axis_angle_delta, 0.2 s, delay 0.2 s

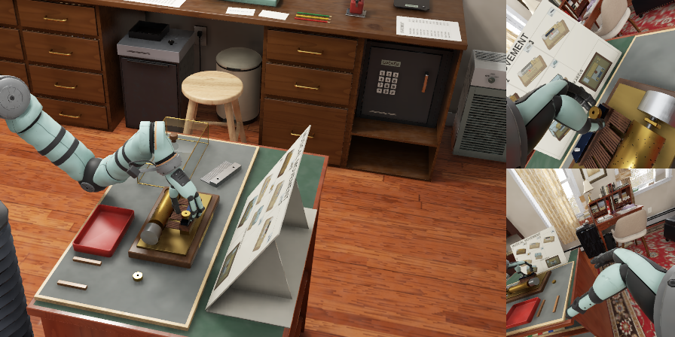R 411 -135 1013, -5 91 -41, 99 1 -11, 81, tips 13 -10 103, 18 89 104, 3 90 105. L 519 396 901, -1 2 -100, -100 -8 1, 28, tips 13 -19 105, 18 -60 105, 3 -59 105. Base. Camera 1328 -485 1894, -47 67 -58, 80 59 4

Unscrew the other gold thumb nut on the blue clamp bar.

right position: 0.0 0.0 0.0
left position: 0.0 0.0 0.2; rotation: -0.03 0.00 -1.00 50.7; gripper: 2.8; thumb: 0.0 0.0 0.0; index: 0.0 0.0 0.0; middle: 0.0 0.0 0.0
base: 0.0 0.0 0.0
